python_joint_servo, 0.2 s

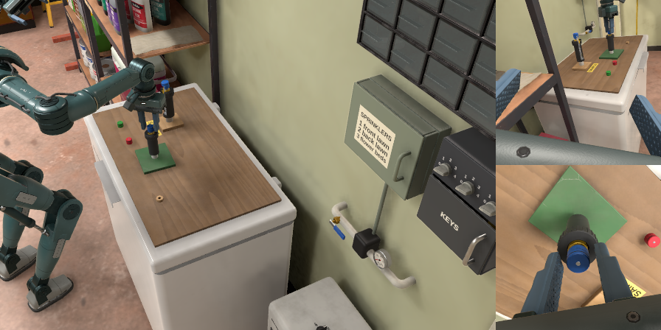R joints 57 97 -57 101 -86 89 156, 337 -534 151, 0 1 -100, -47 88 0, 33. L joints 25 38 7 98 -57 89 -78, 438 229 277, 7 -99 -7, -91 -4 -41, 110. Torso joints 341. Base. Camera -461 -1615 1142, 57 48 -66, 65 -76 1
right.servo_j([0.993, 1.701, -0.994, 1.756, -1.494, 1.557, 2.729])
right.gripper.move(0.033)
left.servo_j([0.440, 0.665, 0.122, 1.717, -0.997, 1.558, -1.360])
left.gripper.move(0.110)
torso.move(0.341)
base.move(0.000, 0.000, 0.000)

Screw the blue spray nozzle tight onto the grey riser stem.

right.servo_j([0.979, 1.699, -0.981, 1.753, -1.493, 1.560, 2.223])
